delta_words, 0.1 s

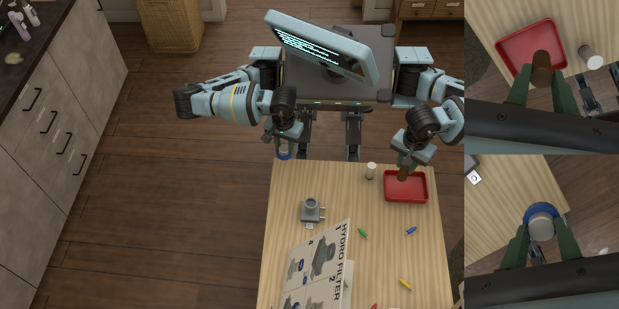R 39 1093 817, 0 100 -1, -89 0 45, 35. L 395 1092 712, 0 100 0, -72 0 69, 28. Base. Camera 1235, -10 80 59, 99 12 0

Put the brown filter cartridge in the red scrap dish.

R right 0 tipaway 0 close 34 L right 21 down 26 away 5 tipaway 0 close 28 B500500500
